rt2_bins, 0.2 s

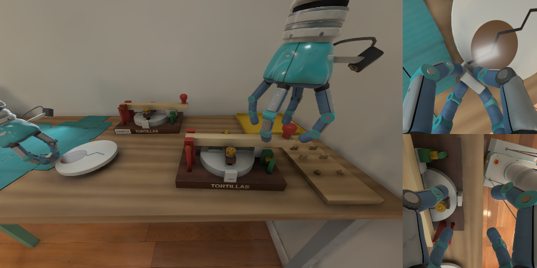R 404 -59 214, 0 0 -100, -84 54 0, 71, tips 0 -42 123, 41 0 123, 0 42 123, -42 0 123. L 360 564 50, 18 -27 -95, 53 -78 32, 14, tips 0 14 123, 21 0 123, 0 -13 123, -23 0 123. Base. Head 14 31. Camera 163 22 329, 83 21 -52, 25 -97 0

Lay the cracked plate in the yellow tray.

0 128 128 128 128 128 128 112 128 128 128 128 128 128 128 128 128 128 128 128 128 128 128 128 128 128 233 128 129 128 128 128 128 128 130 128 128 128 128 128 128 128 128 128
